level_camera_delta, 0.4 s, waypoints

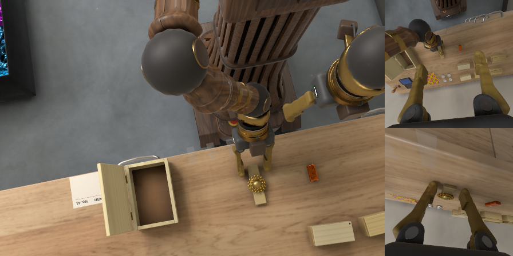R 149 964 114, 12 82 -56, 98 0 20, 48. L 220 647 180, 0 100 0, 98 0 20, 100. Camera 983, 0 98 21, 100 0 0

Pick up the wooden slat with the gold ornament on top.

R500503500500500500490 L500500500500500500500
